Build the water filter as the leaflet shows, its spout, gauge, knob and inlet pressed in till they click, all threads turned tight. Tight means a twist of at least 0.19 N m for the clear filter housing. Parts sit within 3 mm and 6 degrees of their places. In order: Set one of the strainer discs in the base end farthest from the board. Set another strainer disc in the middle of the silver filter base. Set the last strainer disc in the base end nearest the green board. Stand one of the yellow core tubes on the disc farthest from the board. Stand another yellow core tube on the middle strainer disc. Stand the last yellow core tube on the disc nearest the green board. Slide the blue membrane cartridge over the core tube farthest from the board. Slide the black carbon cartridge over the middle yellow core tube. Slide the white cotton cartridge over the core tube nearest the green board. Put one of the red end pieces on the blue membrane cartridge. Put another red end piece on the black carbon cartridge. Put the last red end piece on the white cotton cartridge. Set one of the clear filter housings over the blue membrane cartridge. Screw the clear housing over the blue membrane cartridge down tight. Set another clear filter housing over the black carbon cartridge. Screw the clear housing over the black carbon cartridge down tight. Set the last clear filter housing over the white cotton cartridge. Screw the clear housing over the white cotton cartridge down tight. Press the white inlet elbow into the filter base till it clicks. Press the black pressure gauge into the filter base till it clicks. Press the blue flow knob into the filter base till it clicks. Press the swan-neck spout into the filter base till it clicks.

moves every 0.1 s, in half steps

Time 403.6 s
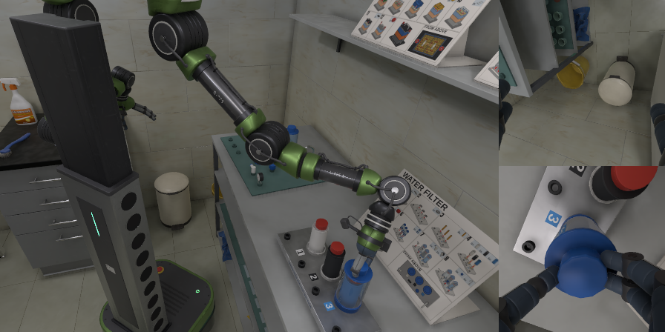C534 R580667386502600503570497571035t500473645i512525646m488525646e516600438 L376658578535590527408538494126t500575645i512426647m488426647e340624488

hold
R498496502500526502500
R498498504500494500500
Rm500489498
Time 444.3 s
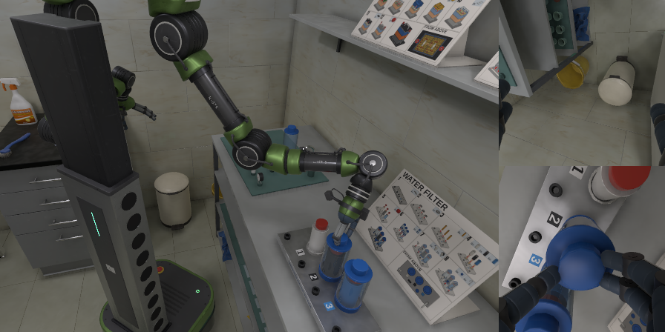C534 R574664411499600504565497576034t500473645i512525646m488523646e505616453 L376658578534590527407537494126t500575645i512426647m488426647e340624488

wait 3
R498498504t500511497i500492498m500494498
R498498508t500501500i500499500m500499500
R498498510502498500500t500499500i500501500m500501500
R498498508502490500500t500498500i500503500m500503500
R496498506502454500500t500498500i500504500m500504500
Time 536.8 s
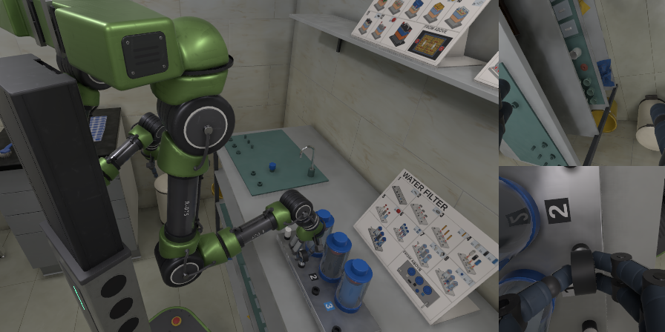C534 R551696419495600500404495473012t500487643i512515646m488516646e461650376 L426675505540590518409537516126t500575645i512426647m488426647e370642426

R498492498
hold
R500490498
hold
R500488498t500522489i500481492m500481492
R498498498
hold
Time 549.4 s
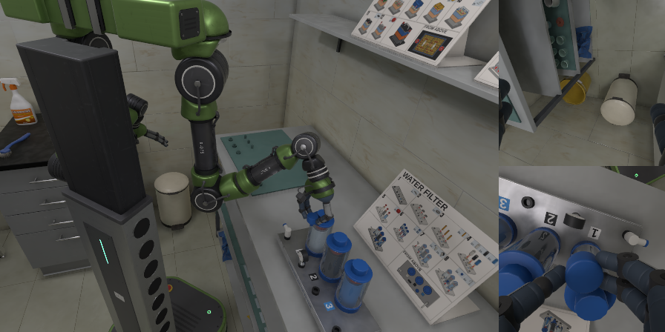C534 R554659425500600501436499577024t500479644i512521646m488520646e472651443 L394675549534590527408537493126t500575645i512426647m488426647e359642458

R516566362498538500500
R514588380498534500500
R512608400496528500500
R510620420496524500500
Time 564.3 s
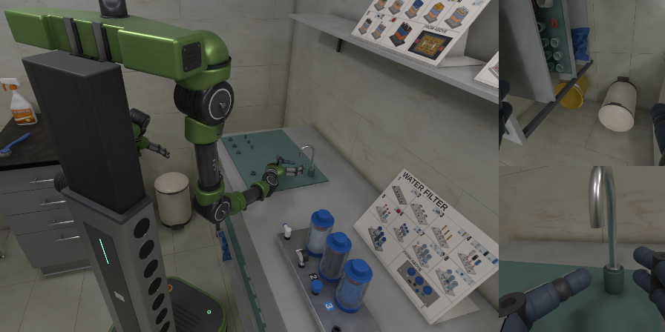C534 R560695556580501560560500420038t500502634i512557647m488557647e473667445 L394691549534590527408537493126t500575645i512426647m488426647e359657458

Rt500513491i500505500m500505500
Rt500511492i500505500m500505500
Rt500510493i500505500m500505500
Rt500510493i500505500m500505500
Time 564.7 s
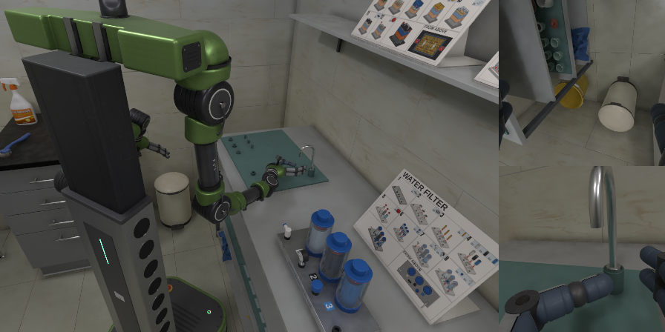C534 R560695556580501560560500420030t500515624i512562647m488563647e473667445 L394691549534590527408537493126t500575645i512426647m488426647e359657458

Rt500509494i500505500m500505500
Rt500507495i500505500
R500498500m500502500
R510502508500498500500t500502498
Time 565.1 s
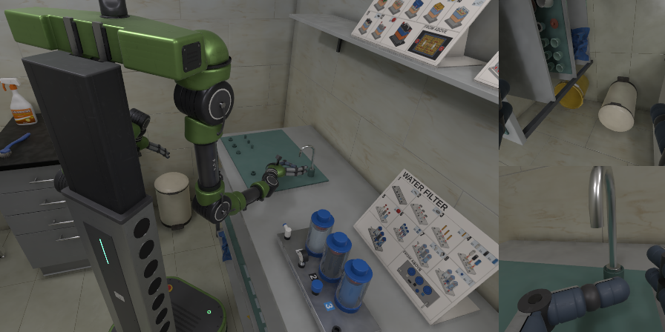C534 R560695556580501560560500420026t500526617i512569647m488569647e473667445 L394691549534590527408537493126t500575645i512426647m488426647e359657458

R522504518500494500500
R534506522502492498500
R542508524502490498500
R550510530
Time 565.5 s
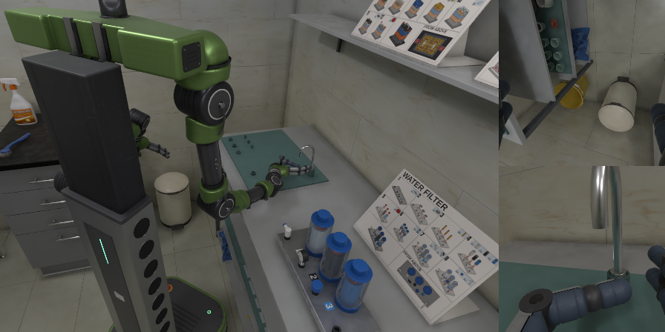C534 R563695558578500562562500422025t500527616i512569647m488569647e478666450 L394691549534590527408537493126t500575645i512426647m488426647e359657458

R556510538500496500500
R558510542
R556508538
R548506532
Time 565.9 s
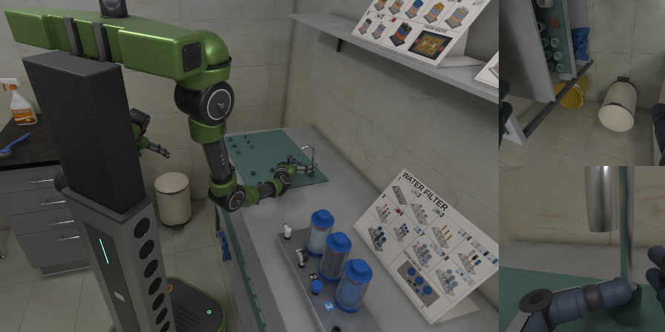C534 R573697565577499564564500423025t500527616i512569647m488569647e486664458 L394691549534590527408537493126t500575645i512426647m488426647e359657458

R538504524
R526502516
R518502510
hold
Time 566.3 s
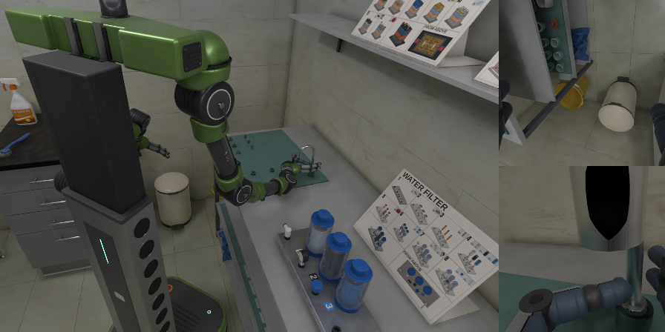C534 R578698568577500564564500423025t500527616i512569647m488569647e492662463 L394691549534590527408537493126t500575645i512426647m488426647e359657458

hold
hold
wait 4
R500498496
hold
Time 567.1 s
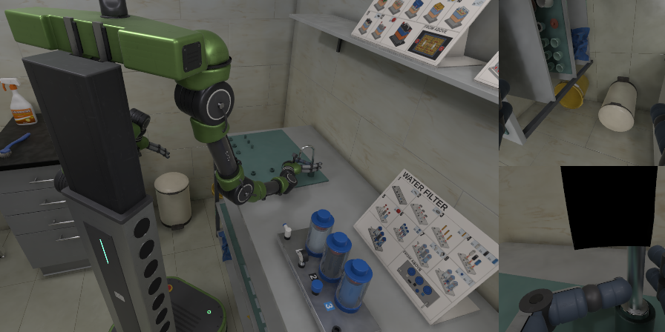C534 R579699569577500564564500423025t500527616i512569647m488569647e492662464 L394691549534590527408537493126t500575645i512426647m488426647e359657458

hold
R498498498
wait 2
Ri500491501m500490501
Ri500476504m500476504
Ri500476504m500476504
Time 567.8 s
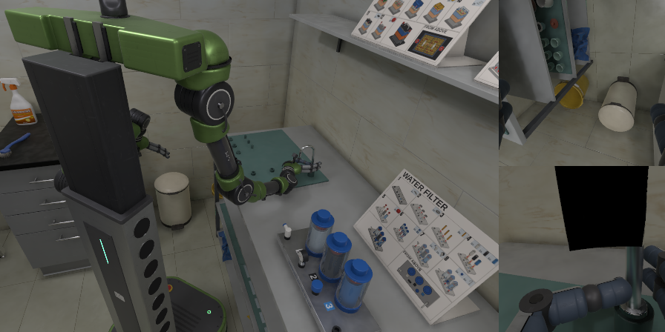C534 R579698569577500564564500423016t500527616i512560648m488560648e492662464 L394691549534590527408537493126t500575645i512426647m488426647e359657458

Ri500479501m500479501
Ri500487499m500487499
Ri500490498m500489498
Rt500501499i500489498m500487498
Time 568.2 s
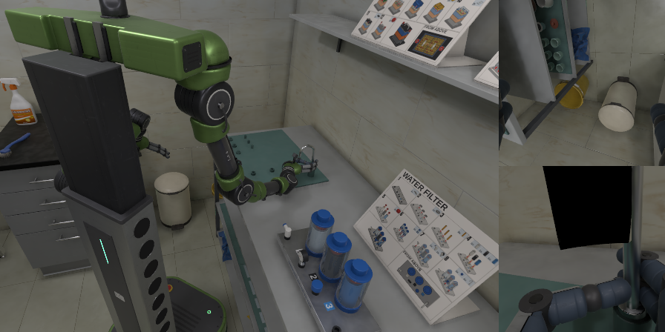C534 R579699568577500564564500423000t500526616i512541650m488542650e492662464 L394691549534590527408537493126t500575645i512426647m488426647e359657458

Rt500502498i500487497m500484497
Rt500503498i500485497m500482497
Rt500504496i500483496m500479496
Rt500506495i500481496m500478496
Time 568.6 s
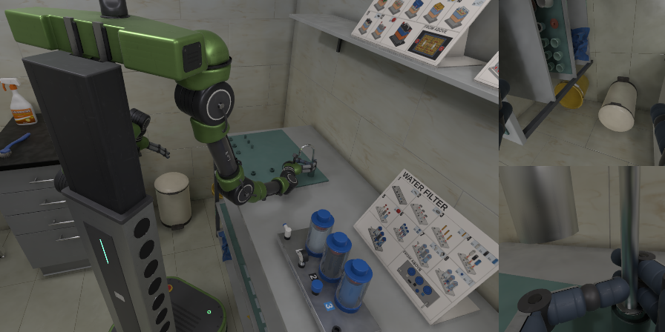C534 R579699568577500564564500423000t500525618i512535647m488536647e492662464 L394691549534590527407537493126t500575645i512426647m488426647e359657458

Rt500508492i500479495m500478495
hold
hold
Rt500503495i500499501m500497500
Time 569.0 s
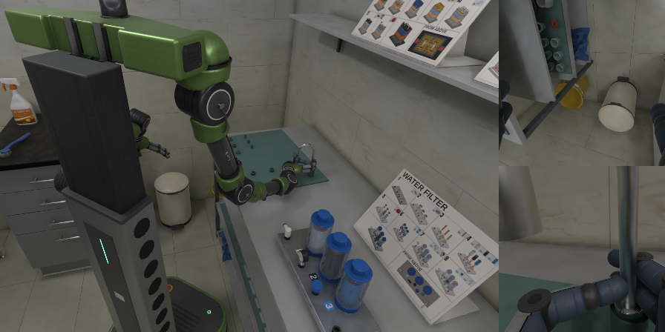C534 R579699568577500564564500423000t500525619i512532646m488533646e492662464 L394691549534590527407537493126t500575645i512426647m488426647e359657458

R496496502t500505493i500498502m500496501
R496492502t500507490i500497502m500493501
R496484500t500508488i500492501m500488500
R496476500t500509486i500487499m500483499
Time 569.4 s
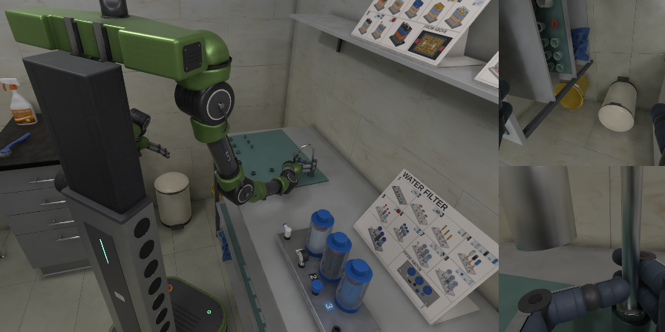C534 R579698569577500564564500423000t500526617i512537648m488537647e492662464 L394691549534590527407537493126t500575645i512426647m488426647e359657458

R496466498t500509485i500481497m500480497
R496460500
R496456500
R496452500t500502499i500492498m500491498
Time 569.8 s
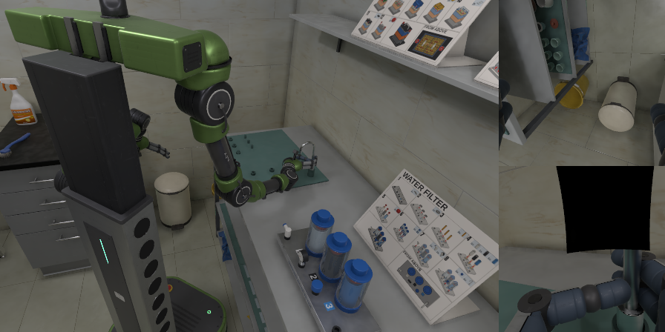C534 R579693569577500564564500423000t500526616i512536647m488536647e490663462 L394691549534590527408537493126t500575645i512426647m488426647e359657458

R496446500t500503499i500488497m500487497
R492430500500498500500t500505499i500485496m500484496
R480414500500494500500t500508495i500484496m500483496
R446414504500480500500t500510491i500484497m500482497
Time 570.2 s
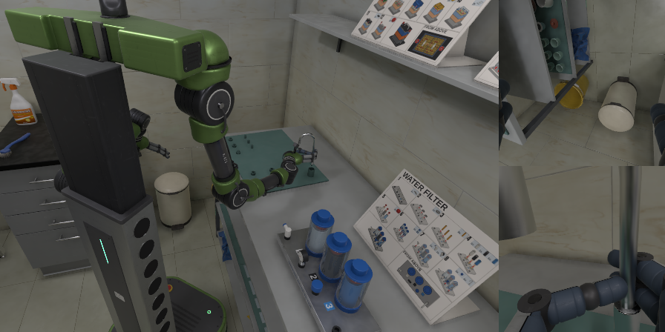C534 R578683569576500565565500424000t500525619i512532645m488533645e488664460 L394691549534590527408537493126t500575645i512426647m488426647e359657458

R412424510500466500500t500511488i500484499m500483499
R386436514500454500500
R372446516498448500500
R368450516498446500500
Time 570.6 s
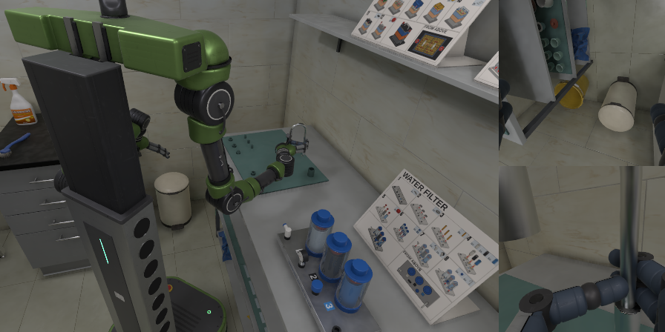C534 R563672571561500579579500439000t500525620i512533647m488534647e483665455 L394691549534590527408537493126t500575645i512426647m488426647e359657458

R366452518498446502500
R366452518498446502500
R366452520500446500500
R366452520500446500500
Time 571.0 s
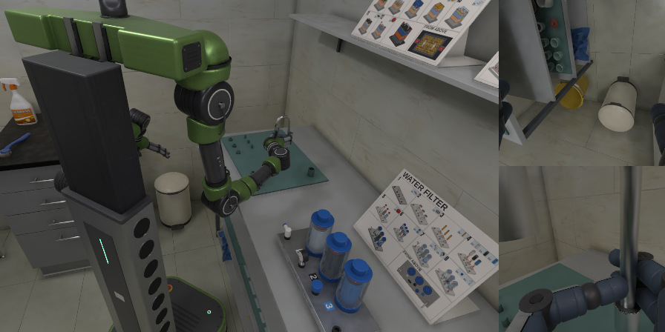C534 R541665575537502593593500463000t500525620i512533647m488534647e480666452 L394691549534590527408537493126t500575645i512426647m488426647e359657458

R364452520500444500500
R366452520500444502500
R366452520500444502500
R366450522500444502500
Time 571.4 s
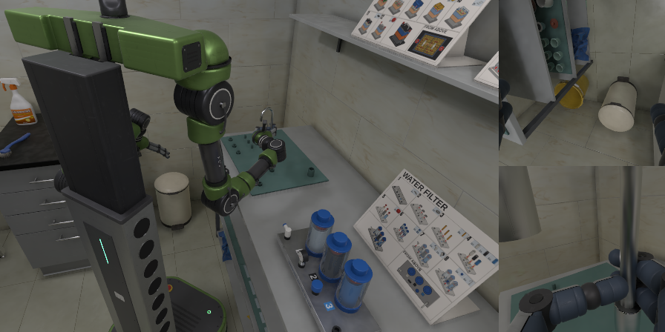C534 R520658578509503600600501491000t500525620i512533647m488534647e480666454 L394691549534590527408537493126t500575645i512426647m488426647e359657458

R366450522500444500500
R366450522498446500500
R368450522498446500500
R372452522500448500500
